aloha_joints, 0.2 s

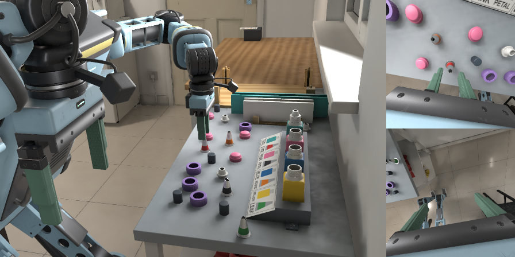R joints 134 72 -72 131 116 -110 65, 340 -314 271, 0 0 -100, 0 -100 0, 110. L joints 122 72 -103 135 83 -81 62, 363 298 60, 0 -1 -100, -2 -100 1, 36. Torso joints 368. Base. Camera 581 -666 515, -23 88 -41, 97 23 -5
[2.129, 1.256, -1.800, 2.359, 1.449, -1.416, 1.087, 0.33, 2.347, 1.255, -1.254, 2.291, 2.020, -1.923, 1.133, 1.00, 0.368, 0.000, 0.000, 0.000]

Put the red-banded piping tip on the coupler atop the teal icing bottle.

[2.086, 1.247, -1.817, 2.339, 1.401, -1.381, 1.085, 0.33, 2.347, 1.254, -1.255, 2.291, 2.020, -1.923, 1.133, 1.00, 0.368, 0.000, 0.000, 0.000]
